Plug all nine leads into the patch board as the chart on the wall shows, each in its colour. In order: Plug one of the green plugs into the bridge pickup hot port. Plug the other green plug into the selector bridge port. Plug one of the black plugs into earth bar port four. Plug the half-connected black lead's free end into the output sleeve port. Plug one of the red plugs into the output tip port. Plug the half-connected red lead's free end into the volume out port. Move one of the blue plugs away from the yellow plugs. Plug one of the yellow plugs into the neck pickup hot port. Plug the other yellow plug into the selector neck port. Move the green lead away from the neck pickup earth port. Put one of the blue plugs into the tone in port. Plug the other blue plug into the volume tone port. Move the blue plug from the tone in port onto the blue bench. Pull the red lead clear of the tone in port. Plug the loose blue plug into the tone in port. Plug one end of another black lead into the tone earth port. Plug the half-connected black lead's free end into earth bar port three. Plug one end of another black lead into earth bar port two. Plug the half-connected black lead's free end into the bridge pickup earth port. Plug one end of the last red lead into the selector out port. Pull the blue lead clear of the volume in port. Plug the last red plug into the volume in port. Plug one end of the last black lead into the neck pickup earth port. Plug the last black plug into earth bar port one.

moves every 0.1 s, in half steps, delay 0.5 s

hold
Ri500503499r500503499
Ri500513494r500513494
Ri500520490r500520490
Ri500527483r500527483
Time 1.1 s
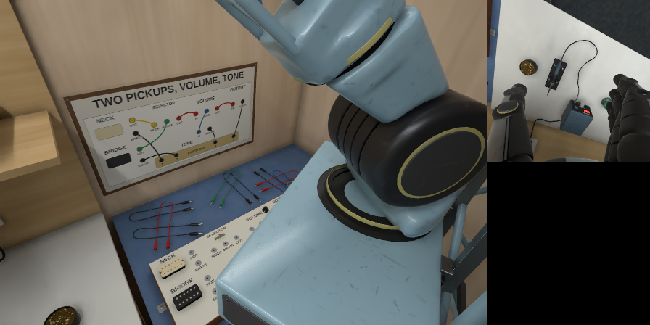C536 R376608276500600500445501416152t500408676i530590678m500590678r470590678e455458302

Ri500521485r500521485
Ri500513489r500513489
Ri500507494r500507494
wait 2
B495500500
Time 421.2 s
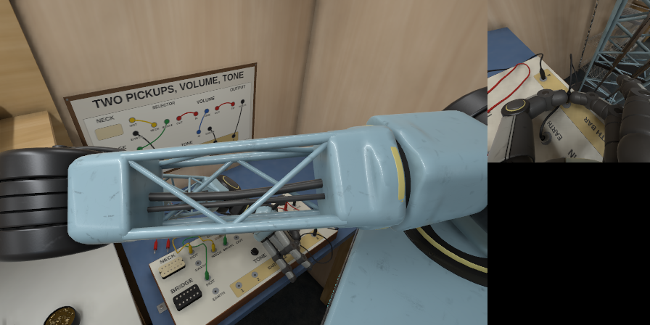C536 R544663372583554484484495401002t500486660i530594676m500512661r470606672e448554302

hold
hold
R495512497
hold
R495514497
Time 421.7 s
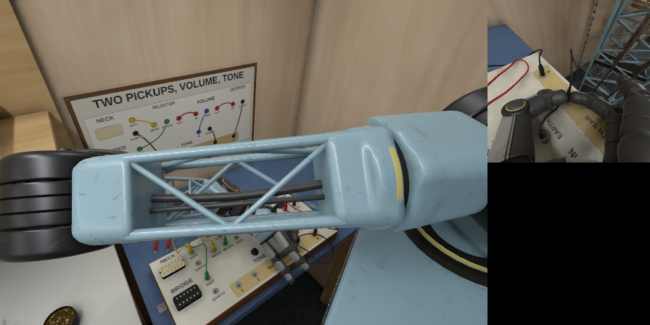C536 R544666372582554483483495402003t500486660i530594676m500512661r470606672e448556303

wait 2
R495512497t500519486i500503499m500473481r500504497
R495510497t500509492i500514493m500486490r500505496
R495508497t500497498i500521487m500502498r500513490
R494506499t500493499i500523484m500508499r500514490
R496500500t500493499i500517487m500510501r500514489
R498494499t500494499i500511492r500511491
R494486501500498500500t500497499i500504497m500503501r500506495
R486480503t500500499i500501499e498478496
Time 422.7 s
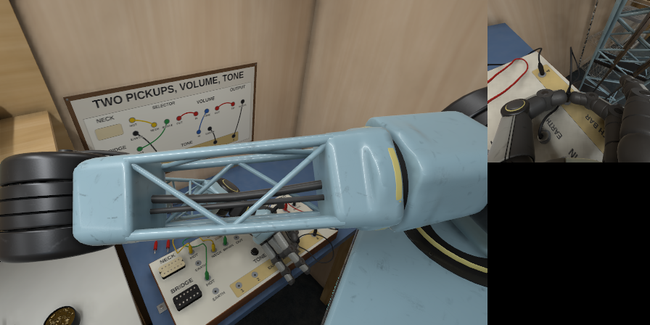C536 R544666372582554483483494402003t500484660i530603672m500511660r470606672e448556303

R487484502t500501500m500499500r500505496e498482499
Rr500505496
R502500501i500503497r500505496
Ri500503497
R497496501500498500500i500503497
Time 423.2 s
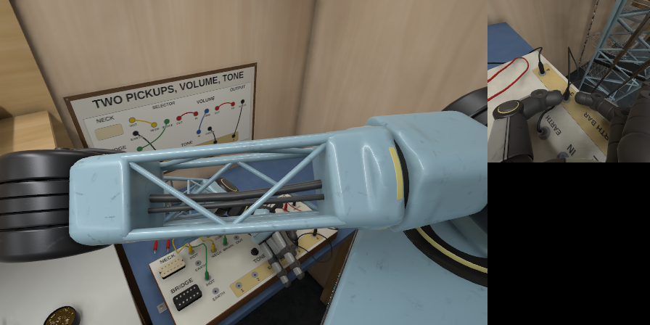C536 R542664372582555484485494401020t500477657i530622659m500520660r470619662e447553302

R482472503501490503500i500503497
R467448508500480504500i500503497
R461436509499470509500i500503497
R465442511501464510500i500504496
R465458514500460512500
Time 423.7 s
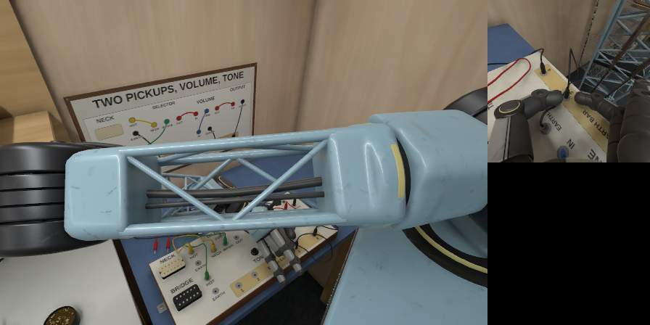C536 R541663372582555484485494401018t500478658i530618663m500520660r470624657e447552301

R464476516498460511500i500506495
R462490516498460511500
R463496517498462511500
R463498514497462512500i500505496
R463500517495460511500i500505496
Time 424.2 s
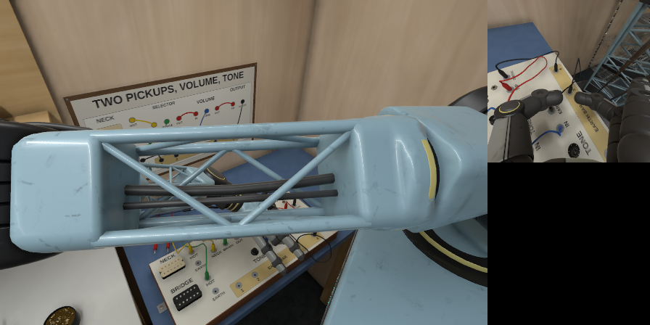C536 R532650375579561505512493401018t500478658i530615665m500520660r470625657e448536286

R463500517495460511500i500505496
R463498517494462510500i500504496e507442504
R462498516494462510500e507434523
R463500517494460510500
R462500519492460509500
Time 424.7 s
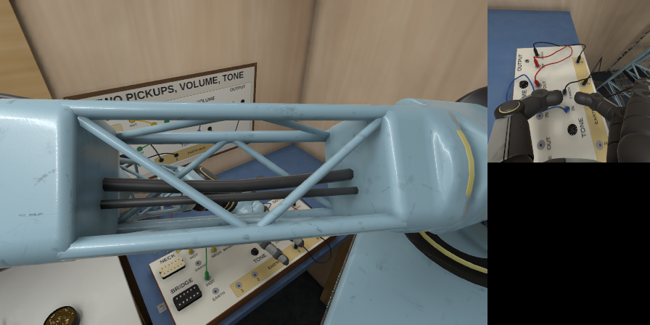C536 R522648380566569529546493411018t500478658i530620661m500520660r470625657e450524277

R464498520492462509500
R464498520490462508500
R464498520490462508500
R464498520489462507500e522428594
R464498520489462507500e528426610
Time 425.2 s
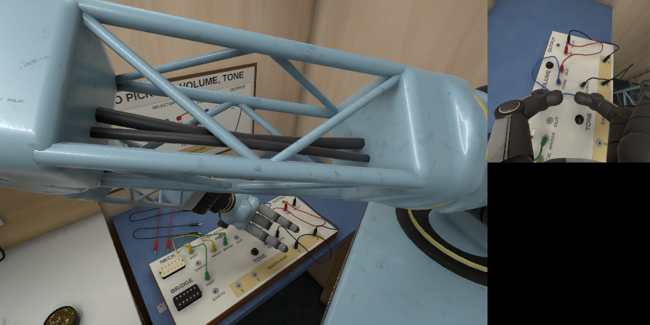C536 R511648385547576544574493434018t500478658i530624657m500520660r470625657e452509283

R463498522490462505500e536426624
R463498522490460505500e543430631
R464498520488462504500e551436631
R464498520486462503500e557442628
R463498522487462502500e562450623
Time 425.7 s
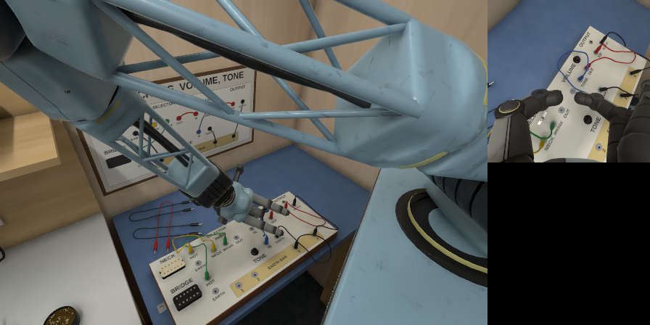C536 R501648390526583549593492464018t500478658i530624657m500520660r470625657e456491304

R463500522487462502500e565458618
R463500522487462502500e566464609
R463498522486460500500e568470603
R463498522487460499500e567474593
R463500522487462499500e564480587
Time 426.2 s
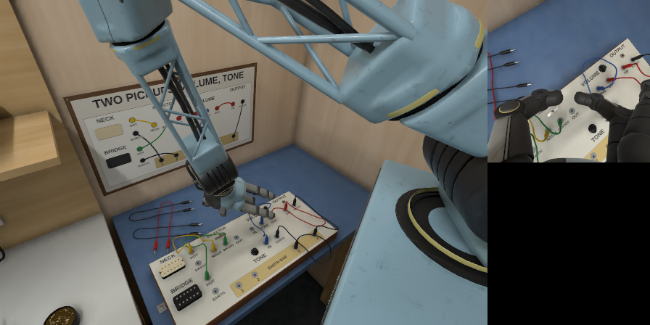C536 R491648395508588547600491498018t500478658i530624657m500520660r470625657e468476334

R463500522488462497500e559486575
R463500522486462496500e553488566
R461500521486462496500e547494557
R460498522489462495500e539496548
R461500521490460494500e528500534
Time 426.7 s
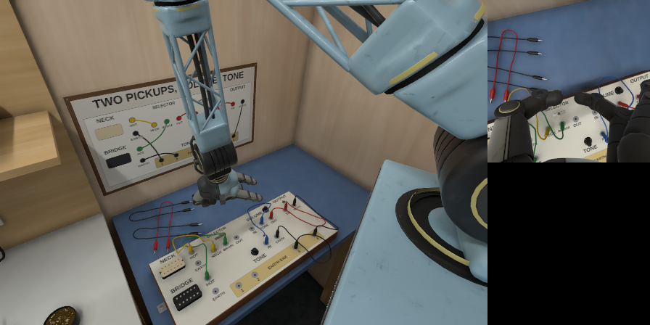C536 R481648401495593537594491534018t500478658i530624657m500520660r470625657e483470357

R460500520490460494500e516504524
R461500521491462492500e504508512
R460498522492462490500
R460502520492462490500
R460506520492462490500e471522486
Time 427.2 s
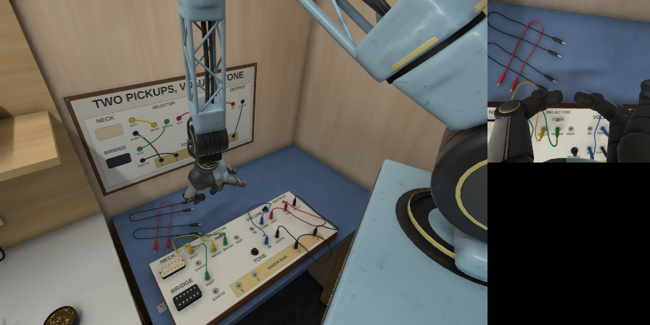C536 R471648406489596525576491565018t500478658i530624657m500520660r470625657e492468368

R460520522495462490500e458536484
R457532520496462491500e453548485
R460548520497462489500
R462556519497462489500
R466558517497462489500
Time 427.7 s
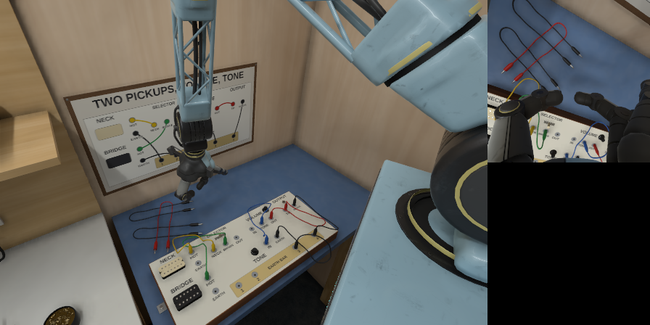C536 R461649411491599514548492587018t500478658i530624657m500520660r470625657e489472367

R472552515499466490500
R479538511501472494500e471548494
R487526506500480496500e477532488
R493512503501490498500
R496504502i500501499
